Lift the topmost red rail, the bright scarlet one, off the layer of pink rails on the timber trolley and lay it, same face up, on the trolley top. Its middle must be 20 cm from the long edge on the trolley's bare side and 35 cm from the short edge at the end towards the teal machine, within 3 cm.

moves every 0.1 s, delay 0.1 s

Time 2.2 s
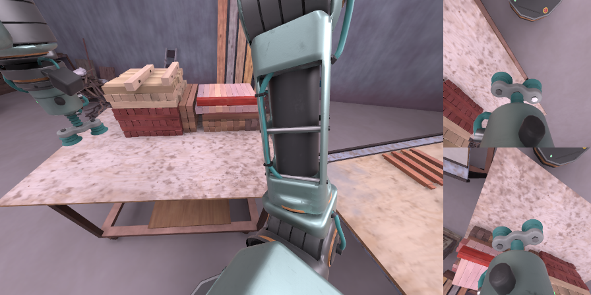C541 R538549374500600499431500428040e518494305 L430545311499600500432500427040e447501233

hold
R499501501
R497503504501499501500
R492508511503498503500e499501503
R486515519506496505500e498502505
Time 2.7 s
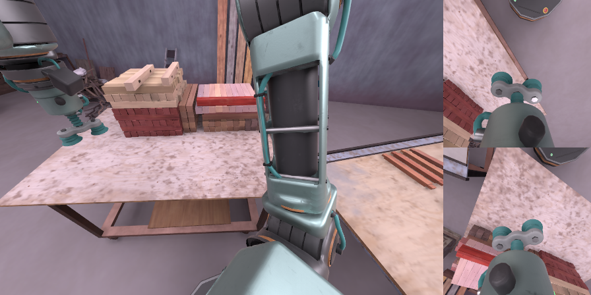C541 R536550377498600501432500427040e518495306 L430545311499600500432500427040e447501233

R482520527508495507500e496504508
R480525534511494507500e495506510
R480529541515493506500e493507511
R481533545519491503500e492508512
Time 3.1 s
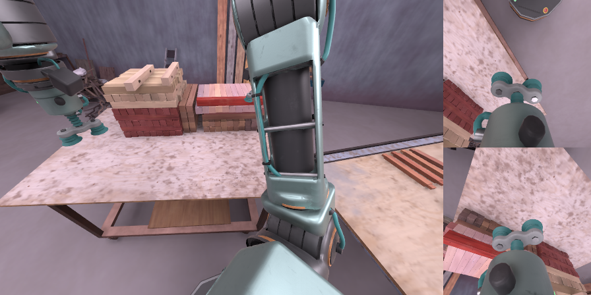C541 R528561391488598516439505421040e516497311 L430545311499600500432500427040e447501233

R484536548522490500500e490509514
R489537549525489495500e490510515
R496537548527488489500e490511515
R502536545528487482500e490513516
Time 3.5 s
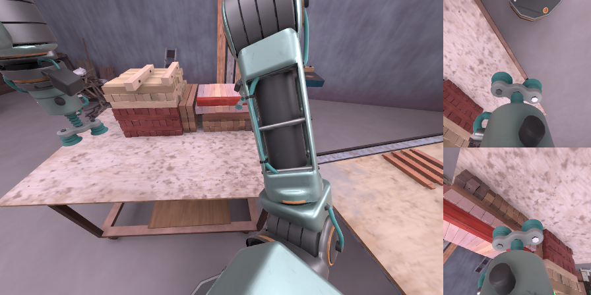C541 R524577412489588546454536419040e513502318 L430545311499600500432500427040e447501233

R507533539528486476500e489514516
R511528532528484469500e489515516
R513523524527483463500e489515516
R511516515525483458500e490516515
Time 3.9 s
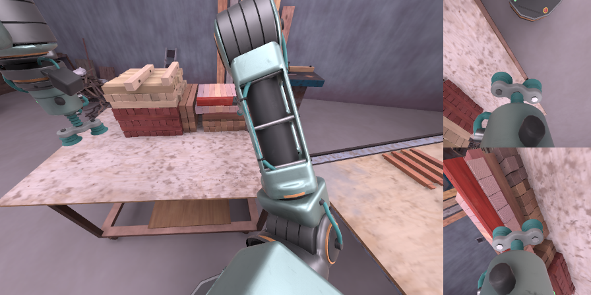C541 R528590426508565576498576435040e510508326 L430545311499600500432500427040e447501233

R507509508522483455500e490516514
R502504502519482453500e491516515
R495500497517482453500e492516514
R489498493516483454500e492516513
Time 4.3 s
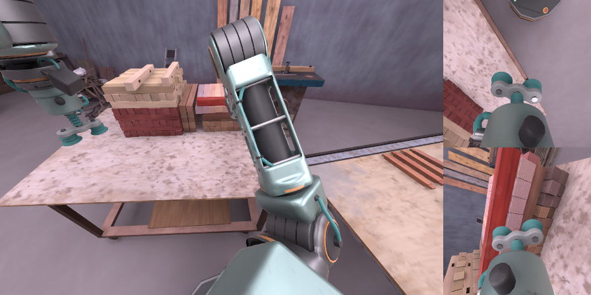C541 R529592428517532593564568465040e507514331 L430545311499600500432500427040e447501233

R484497491514484457500e493515512
R481497489513485461500e495513511
R480497489511486466500e496512509
R481498490509488472500e497510508
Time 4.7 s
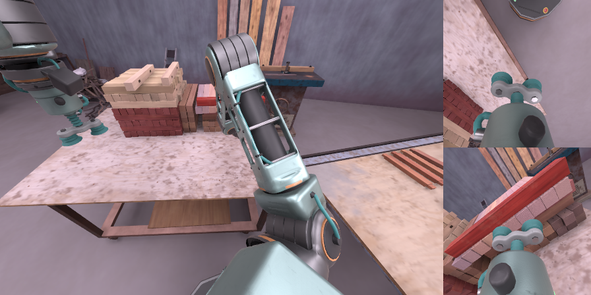C541 R521591424506508599597523492040e505519335 L430545311499600500432500427040e447501233

R484498491507491479500e498508506
R488499493505494486500e499506505
R494500496503497492500e500504503
hold
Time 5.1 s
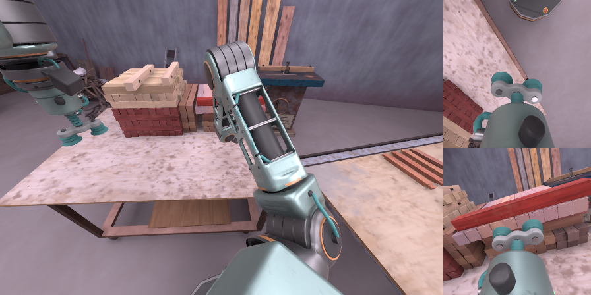C541 R516591421498501600600500502040e504521337 L430545311499600500432500427040e447501233

hold
hold
R500499500
R500499504
R500499514
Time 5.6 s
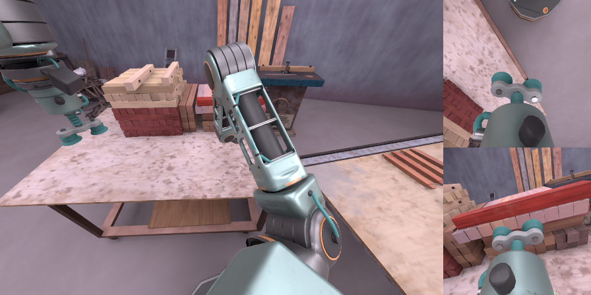C541 R516590421497500600600500503040e504521337 L430545311499600500432500427040e447501233

R499500525500499500500
R499500532
R499499535500499500460
R499499536e497514510
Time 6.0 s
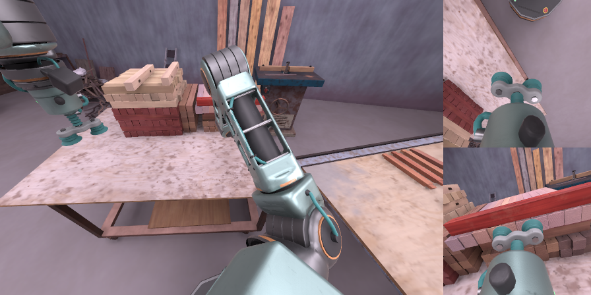C541 R516590433497500600600500503040e501526339 L430545311499600500432500427040e447501233

R499499534e500514511
R499500528e501512510
R499500521
R500499514
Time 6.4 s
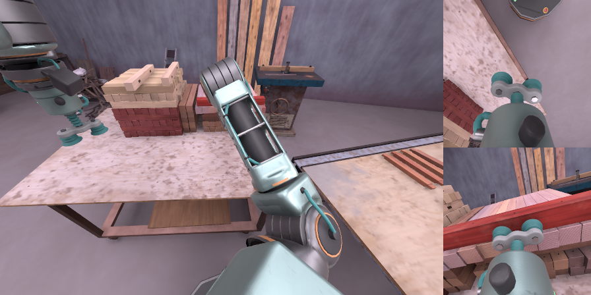C541 R516591446496500600600500504000e501532344 L430545311499600500432500427040e447501233

R500500508
R500500504
hold
hold
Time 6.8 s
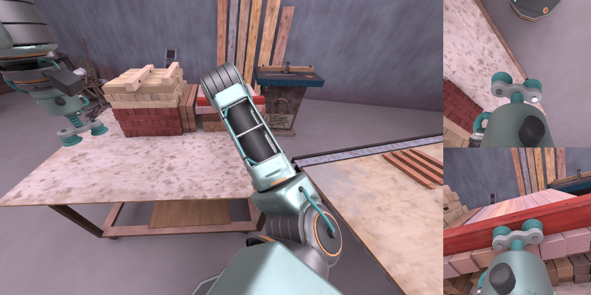C541 R516591450496500600600500504000e501533345 L430545311499600500432500427040e447501233

R500494500
R500488499
R500482495
R500480491
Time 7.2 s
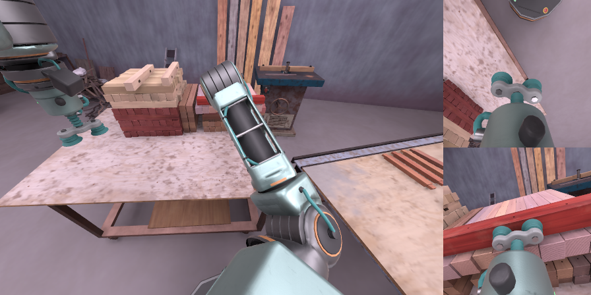C541 R516588449496500600600500504000e500530342 L430546311499600500432499427040e447501233

R500485493
hold
hold
hold
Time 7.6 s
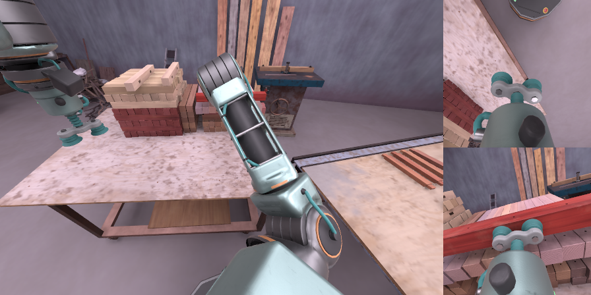C541 R516583447496500600600500504000e500528340 L430545311499600500432500427040e447501233

R500498484e502491493
R500497467500501500500
R498497456499504500500
R495500451498507500500
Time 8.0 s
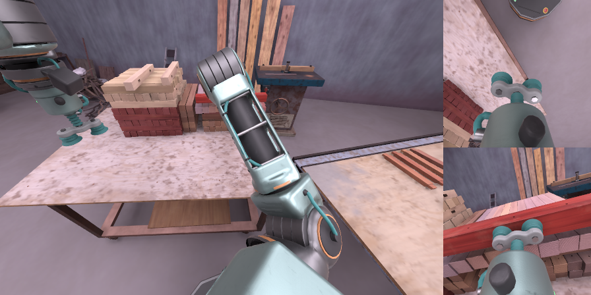C541 R516583438498501600600500502000e499521334 L430545311499600500432499427040e447501233

R492506449496509500500
R489510451496510500500
R487514453496511500500
R485517454495512500500
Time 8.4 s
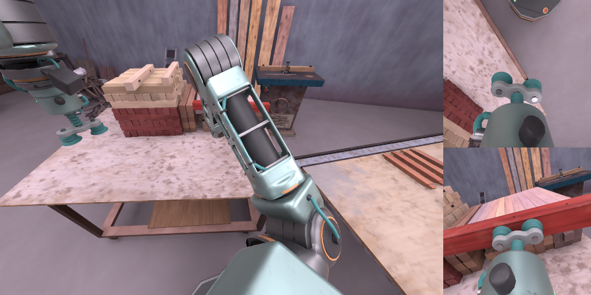C541 R512586416512507599599500488000e490519325 L430545311499600500432499427040e447501233

R483521455494513501500
R482526458494514501500
R482530461494514501500
R482533465494514502500e476519487
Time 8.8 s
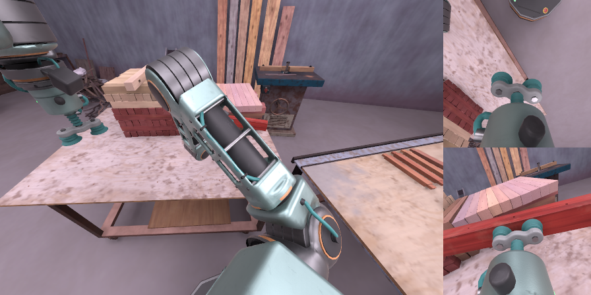C541 R504596398532516593595500468000e476525315 L430545311499600500432500427040e447501233

R482537468495513502500e479522493
R483541471495513502500
R485543476495513503500
R487544480495512503500
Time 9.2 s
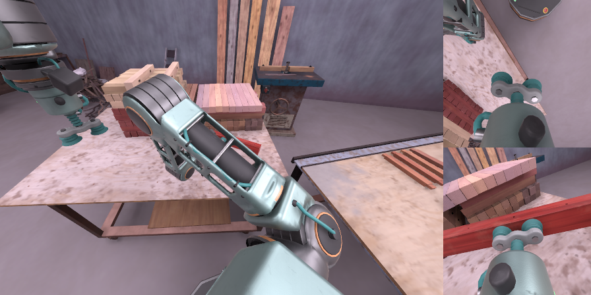C541 R497613385550524583586500449000e468536314 L430545311499600500432500427040e447501233

R490543484495510502500
R493538489496509502500
R496530493497507502500
R499522495498505502500
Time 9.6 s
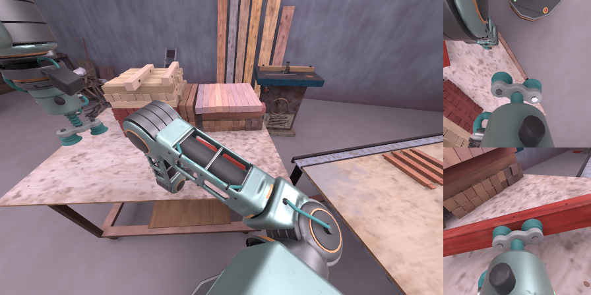C541 R492631379561531573577500436000e464548316 L430545311499600500432500427040e447501233

R500514497
R500509498
R500504499
hold
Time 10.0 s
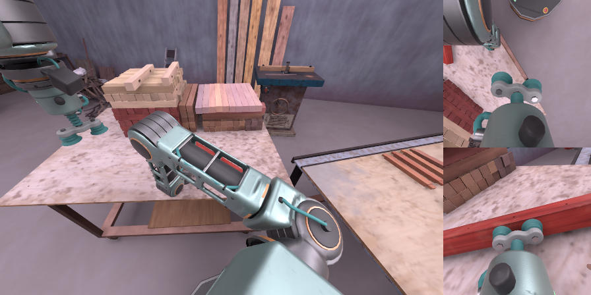C541 R492636378563532571575500433000e462552317 L430545311499600500432500427040e447501233

hold
hold
R500504500499500501530
R500503500
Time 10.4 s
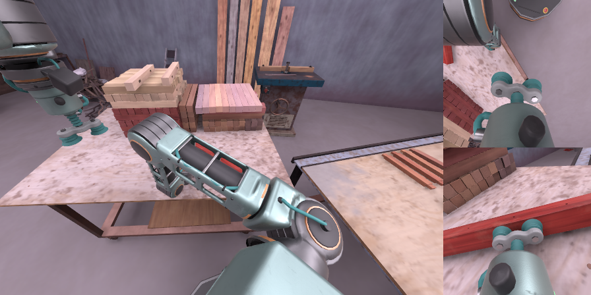C541 R492636378563531571575500433000e462552317 L430545311499600500432500427040e447501233

R499502499
R497500496
R492492491499500501500
R488483485
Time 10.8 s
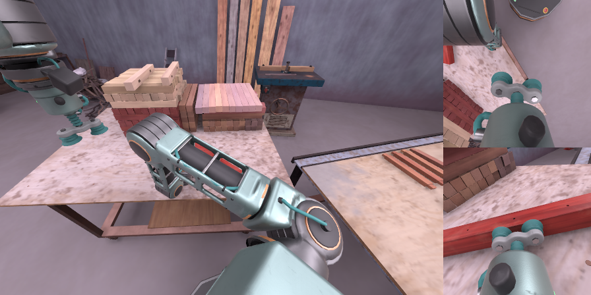C541 R490635376563533571575500434040e462550315 L430545311499600500432500427040e447501233

R486471482
R485465483e504469481
R488468487e506473485
R493476492
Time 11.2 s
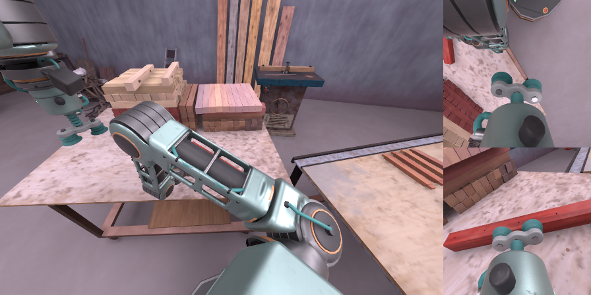C541 R484622369562533571575500434040e463539308 L430545311499600500432500427040e447501233

R497488496
hold
hold
hold
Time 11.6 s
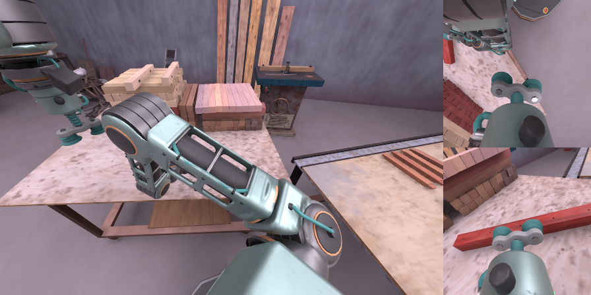C541 R483619368563533570575500434040e464536306 L430545311499600500432500427040e447501233

hold
hold
hold
hold
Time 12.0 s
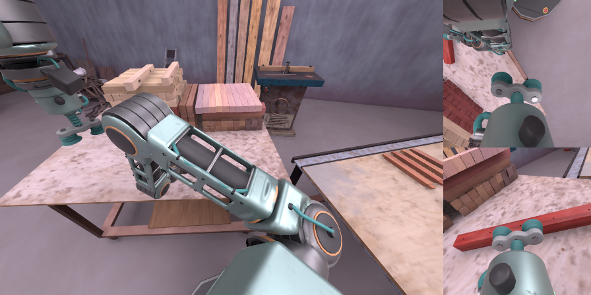C541 R483619368563533570575500433040e464536306 L430545311499600500432500427040e447501233

hold
hold
hold
hold
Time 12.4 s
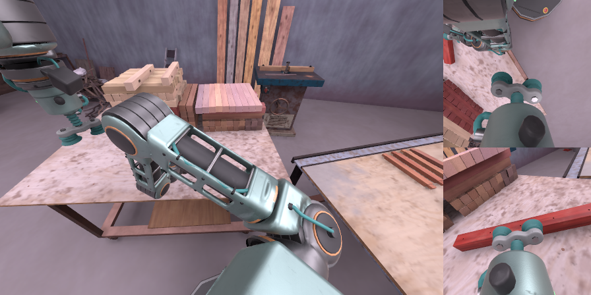C541 R483619368563533570575500433040e464536306 L430545311499600500432500427040e447501233

done
